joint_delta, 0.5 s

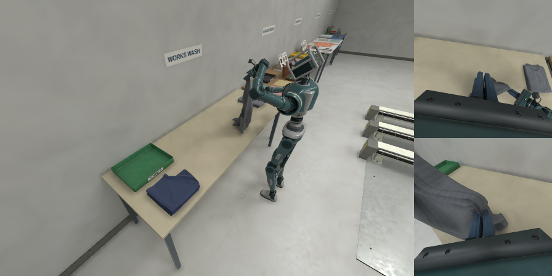R joints 44 49 -59 124 -141 45 -152, 476 -60 270, 60 62 -50, 71 -70 -1, 4. L joints 127 48 -82 116 -93 88 -119, 458 160 579, 71 -10 -69, -14 -99 0, 4. Torso joints 504. Base. Camera -185 1534 1110, 48 -61 -62, -80 -61 -2

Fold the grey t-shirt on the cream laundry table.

R568586544548623547495496 L494517507485488479452502 B500500500
